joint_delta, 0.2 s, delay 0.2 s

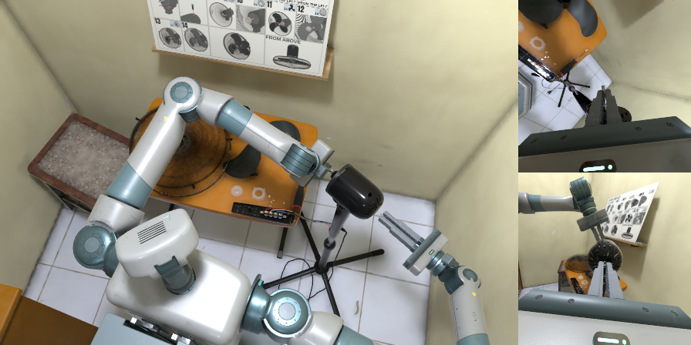R joints 88 100 -111 109 6 56 -116, 448 -412 990, 43 90 -3, 90 -43 0, 7. L joints 102 -3 -92 103 -109 80 -6, 550 -206 983, 46 -22 -86, 78 -36 50, 7. Torso joints 626. Base. Camera -101 -276 2259, 40 18 -90, 35 -94 -3

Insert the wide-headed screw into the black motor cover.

R500497501509502484496498 L500499500500500499500493 B500500500
